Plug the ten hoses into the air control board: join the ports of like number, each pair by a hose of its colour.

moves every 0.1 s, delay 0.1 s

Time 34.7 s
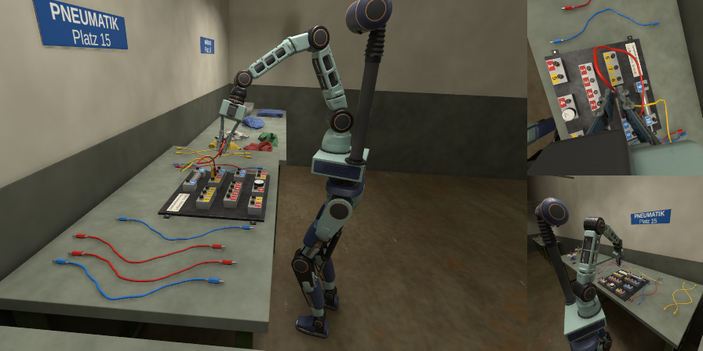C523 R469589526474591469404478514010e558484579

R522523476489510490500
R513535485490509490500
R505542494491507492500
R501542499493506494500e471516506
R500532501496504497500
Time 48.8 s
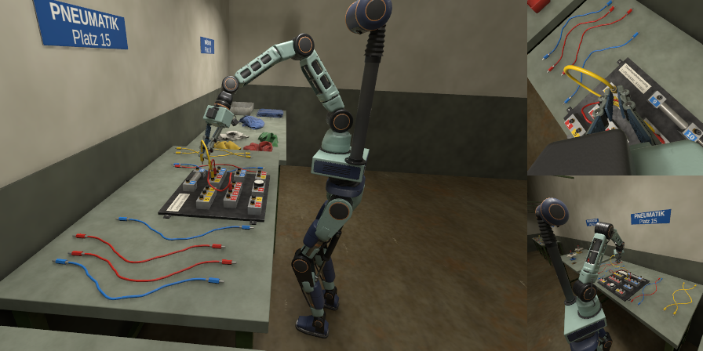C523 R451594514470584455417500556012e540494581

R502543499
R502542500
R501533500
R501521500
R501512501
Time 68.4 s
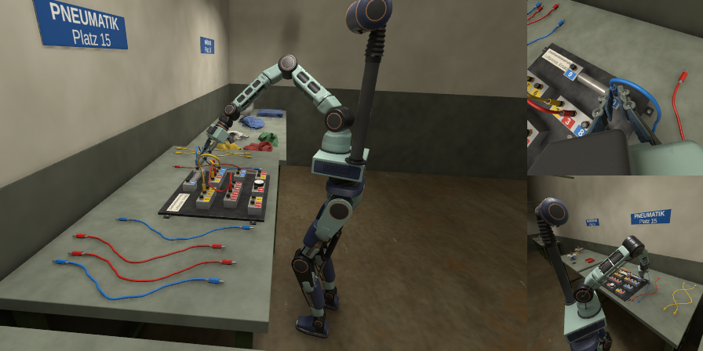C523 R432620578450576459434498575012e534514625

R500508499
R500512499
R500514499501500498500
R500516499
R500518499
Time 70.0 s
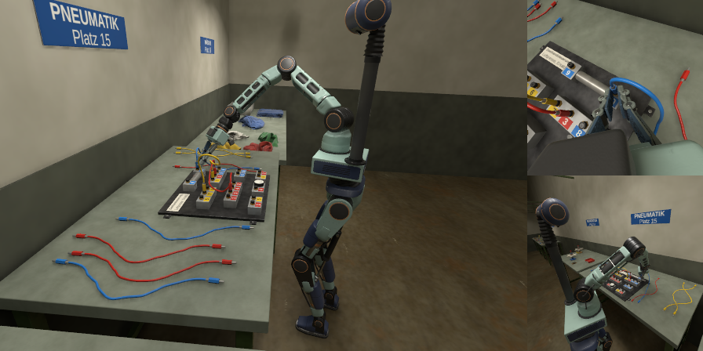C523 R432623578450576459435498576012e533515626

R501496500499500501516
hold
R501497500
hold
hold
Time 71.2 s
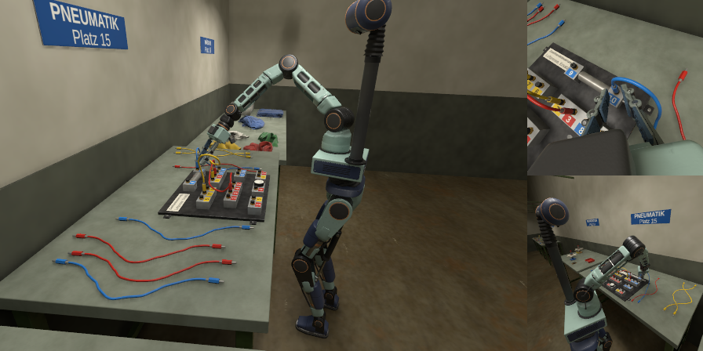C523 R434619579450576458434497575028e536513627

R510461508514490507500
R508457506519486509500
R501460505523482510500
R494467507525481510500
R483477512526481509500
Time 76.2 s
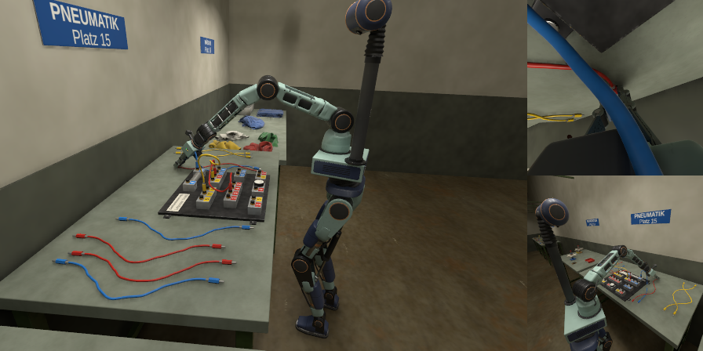C523 R397636609438571532454499411012e510533579

R507460494490504500500
R514452490485506498500
R519448486481508497500
R523445482478509497500
R527447479478510496500
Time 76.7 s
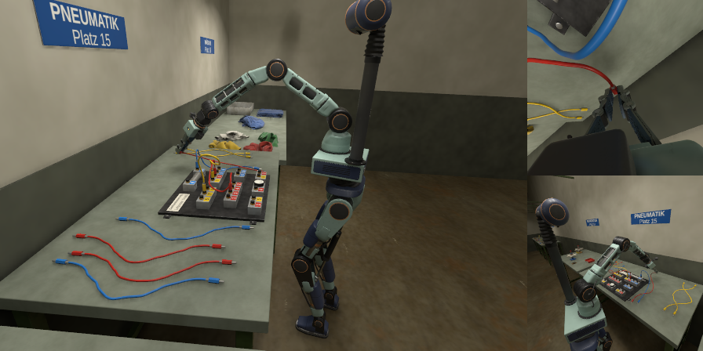C523 R405610602441579517443475422012e523512595

R530453477478510495500
R532459474478510495500
R537472471478511494500
R542483467478511493500
R546492463478511492500
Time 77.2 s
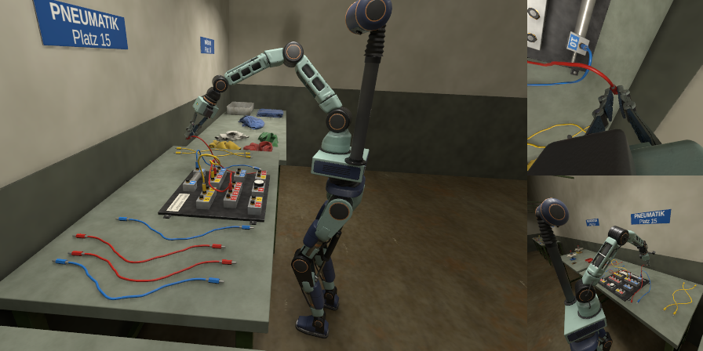C523 R424591587449586494427453450012e539498604

R548497461479511491500
R549500461479511490500
R551501460478512489500e524485503
R551501460479512489500e523487503
R549501460480511488500e521490505
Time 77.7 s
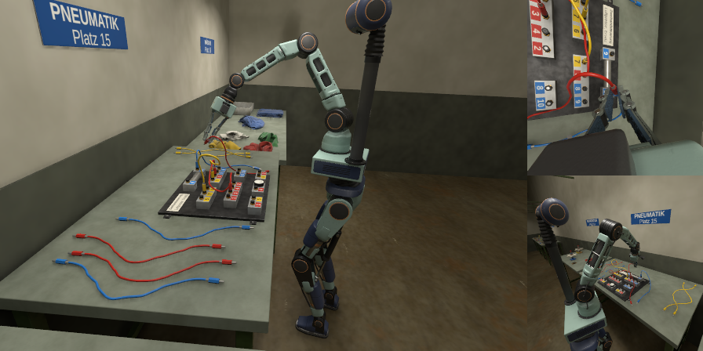C523 R450590565458586471413453486012e554489605

R550500460480511487500
R549500461480511486500
R544504466481510486500
R537511471481510486500
R526524480482510485500
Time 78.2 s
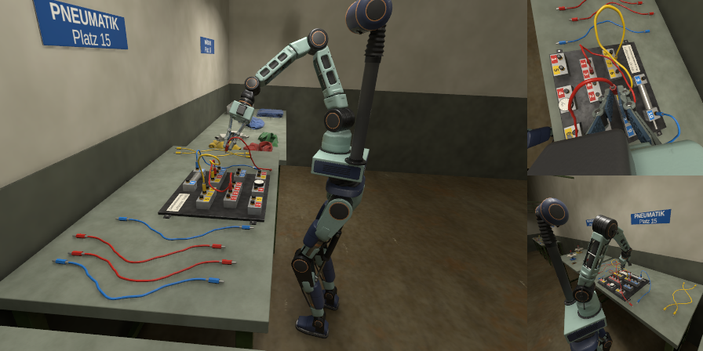C523 R472591546468581450405472515012e562486607

R516536488483509485500
R507542495487507488500
R502541499491505491500
R501532500495503495500
R500522501498501498500
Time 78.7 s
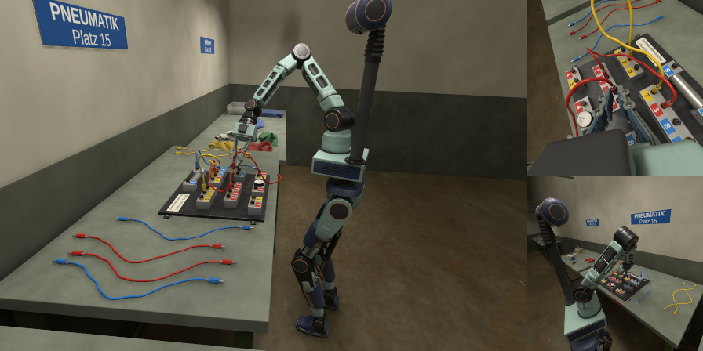C523 R478611541477572434405499532012e548501625

R501513501499501499500
R500508500
hold
hold
hold
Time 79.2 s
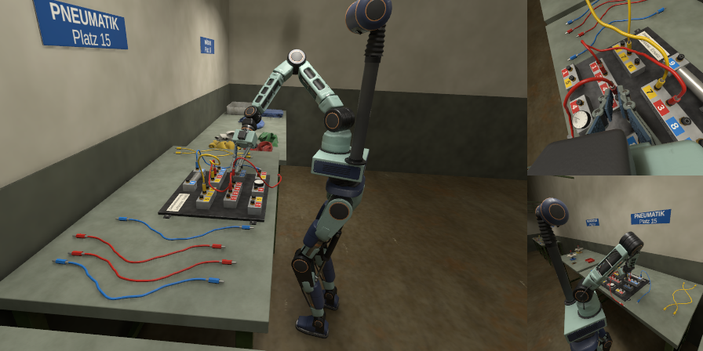C523 R478616542477571433406500533012e544508630

hold
hold
hold
hold
hold
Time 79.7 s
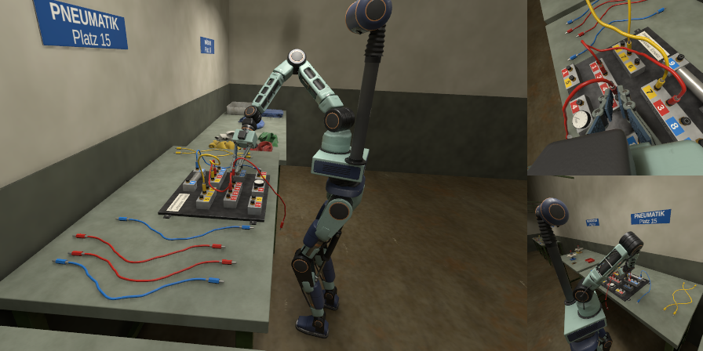C523 R478616542477571433406500533012e544507630

hold
hold
hold
hold
hold
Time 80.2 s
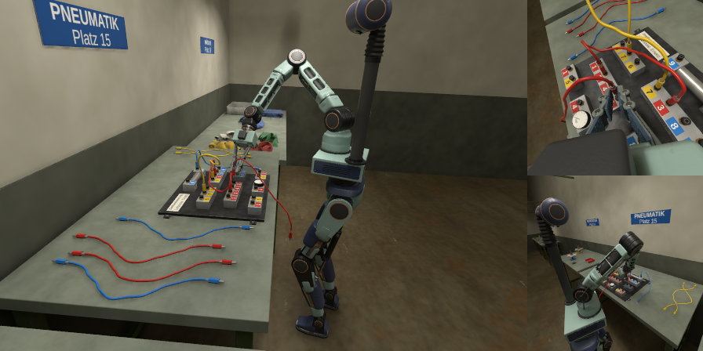C523 R478616542477571433406500533012e544507630

hold
hold
hold
hold
hold
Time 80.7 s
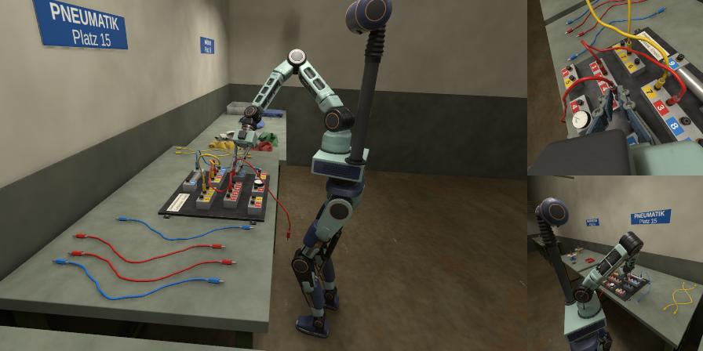C523 R478616542477571433406500533012e544507630

hold
hold
hold
hold
hold
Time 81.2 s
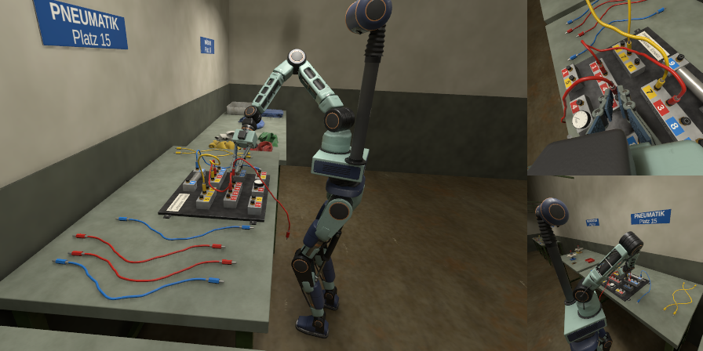C523 R478616542477571433406500533012e544507630

hold
hold
R501503502
R501505503499500499500
R501507502
R500507501
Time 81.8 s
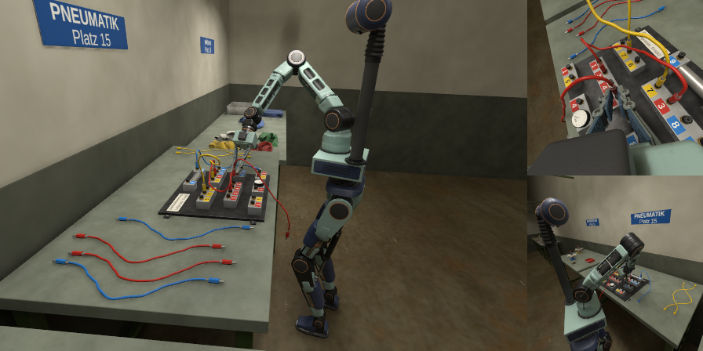C523 R478618542477570433406501533012e543509631

R500507500
R500507500
R500506500
R500504500
R500504500
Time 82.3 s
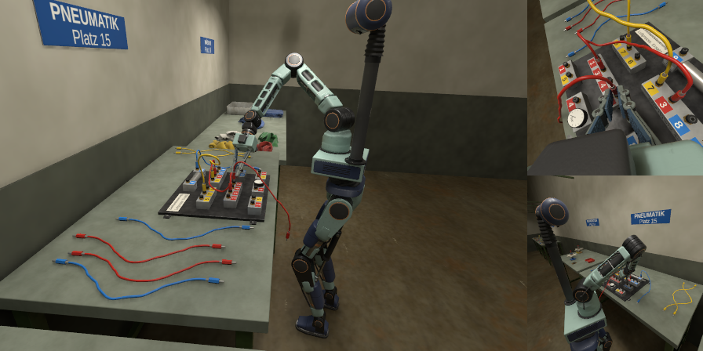C523 R478621542477570433406501533012e542512632

R500504500501500499500
R500504500
hold
hold
R500507500
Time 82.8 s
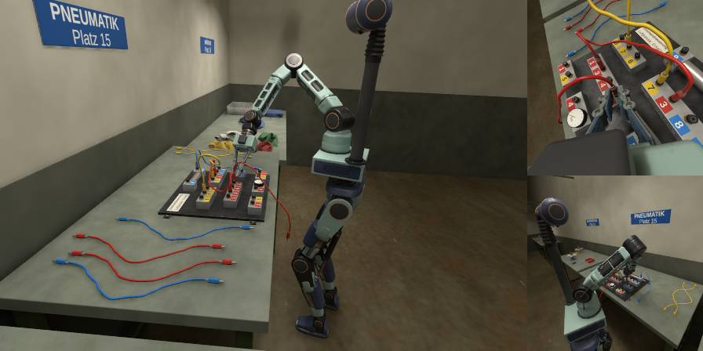C523 R478621542477570433406501533012e541512632

R500511500502500500500
R500512500
R500515500503500499500
R500517500503500498500
R500518500
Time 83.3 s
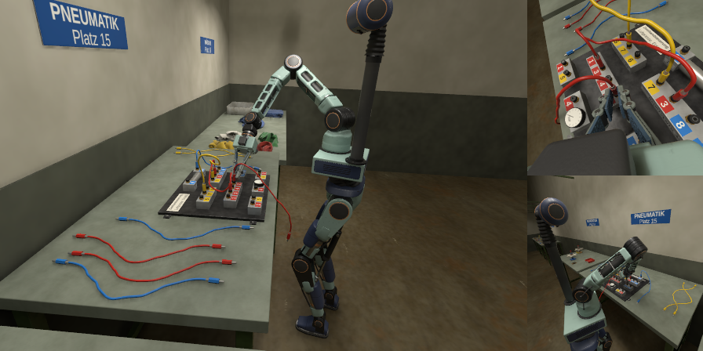C523 R478624542477570433406500533012e540514633

R500516500
R500517500
hold
R500516500
R500509500503500498500
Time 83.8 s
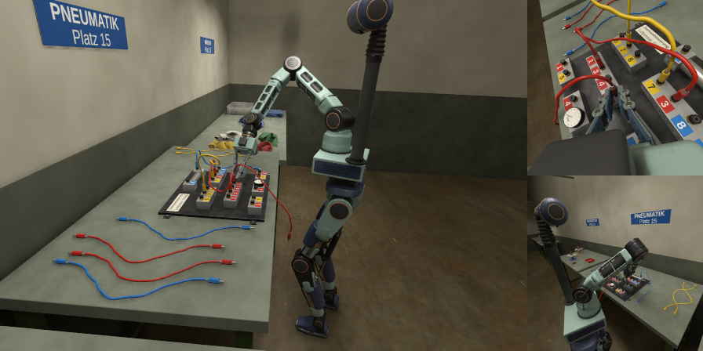C523 R478624542477570432406500533012e540515634

R500502500502500498500
R500499501501500498500
R500496501500500499500
hold
hold
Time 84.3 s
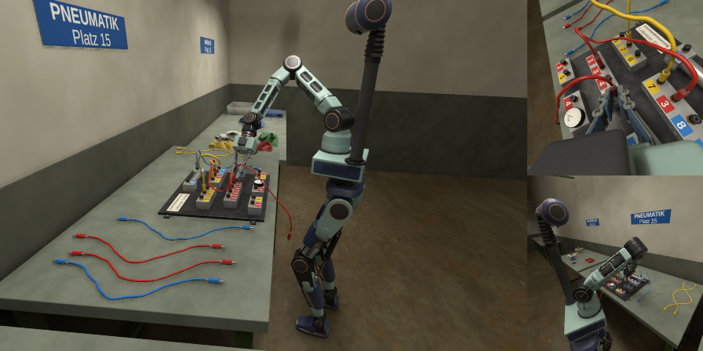C523 R478624542478570433406501533012e540514633

R500496501499500500516
hold
hold
hold
hold
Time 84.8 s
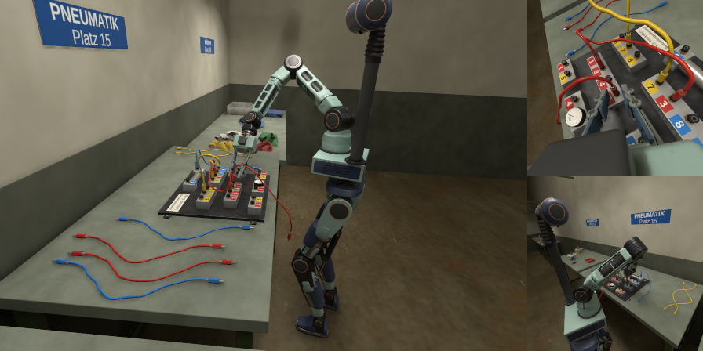C523 R478622543477570432406501533028e541514634

hold
R502495504
R503488508501501499500
R504475512502502494500e518469481
R503465515503503489500e522458467
R502456515504506483500e523455454
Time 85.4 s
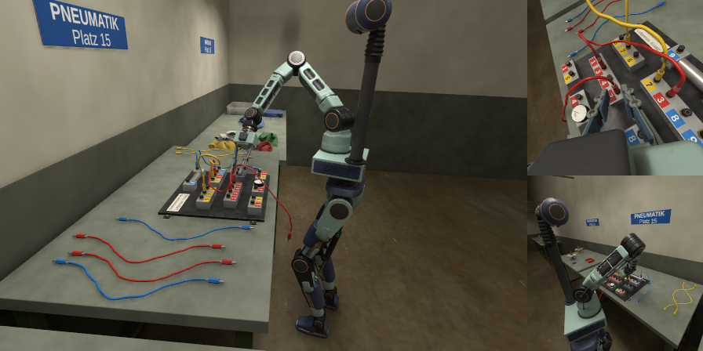C523 R479614547480572434407507535028e548502626

R502451516506509477500e520461449
R503456521509510473500
R504466530511512471500
R506482542512513471500
R508492553514513471500
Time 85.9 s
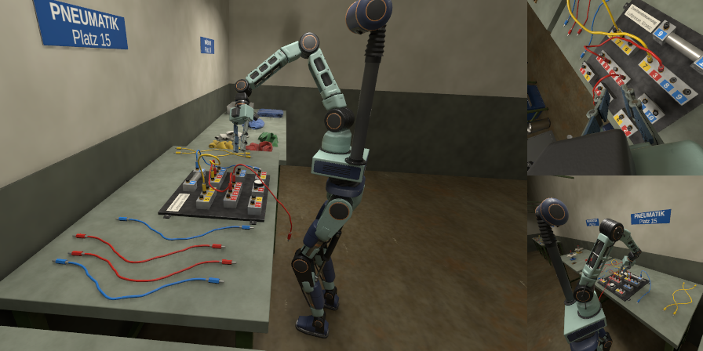C523 R481594557502583444423536552028e554490608

R510498558515513472500
R511501560517514472500
R510506557518514473500
R509512555520514473500
R508523549521513474500
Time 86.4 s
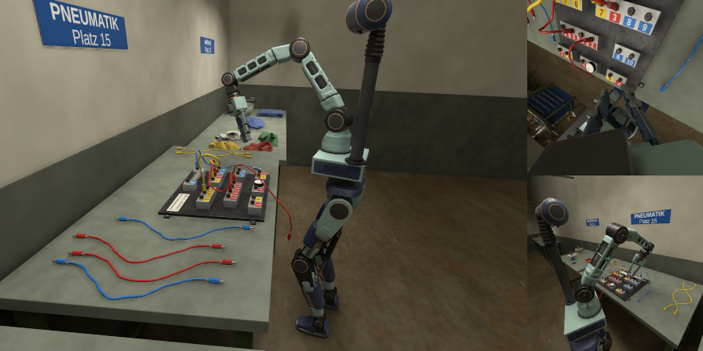C523 R488592590538585465469548582028e539499610

R507534541522512476500
R506546536524511477500
R505552530524510479500
R504552524522509482500
R503547518519507486500
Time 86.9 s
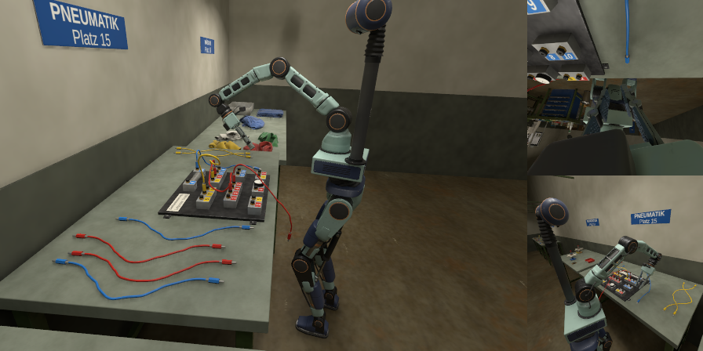C523 R491611609565574483502521598028e522518609

R502537512513504491500
R501527506508502495500
R501516502
R500508500
R500503500
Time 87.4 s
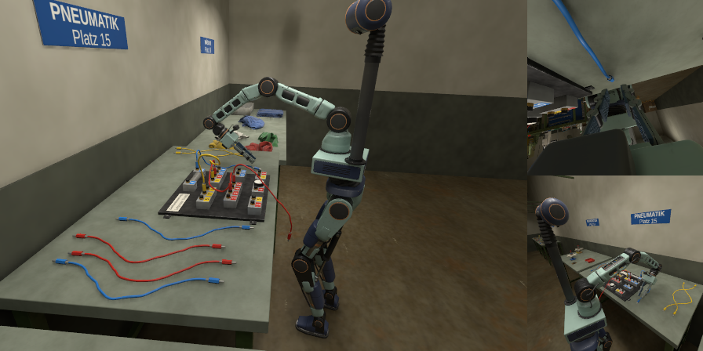C523 R492629614576564491512500599028e512537607

hold
R500501500500500500500
hold
R501500500
R504502499500499501500
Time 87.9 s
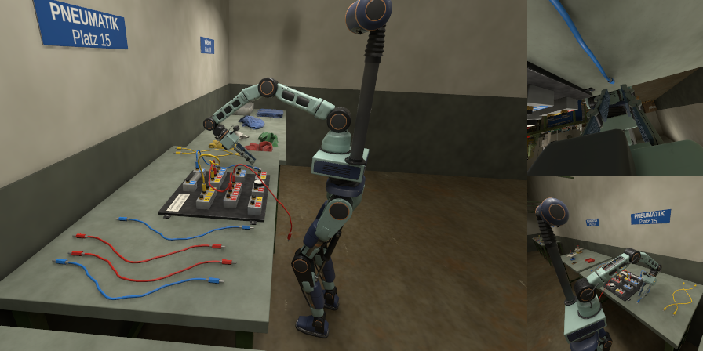C523 R492629614576564491512499599028e512537607

R508504498500498502500
R512507496500496503500
R513510495500496504500
R508512496500497503500
R502512499
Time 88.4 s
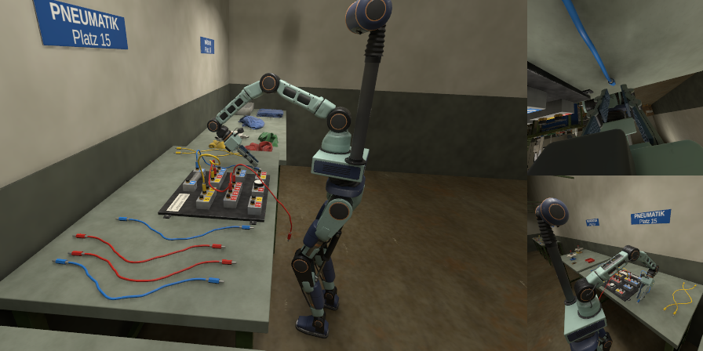C523 R498633612573568495507500600028e514531605

R499510500
R499506500
R499503500
hold
hold
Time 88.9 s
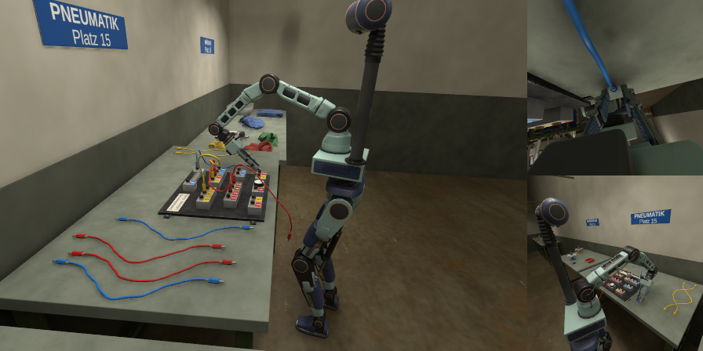C523 R497637612573568496506500600028e513533605

hold
R500500500500500501472
hold
hold
hold
hold
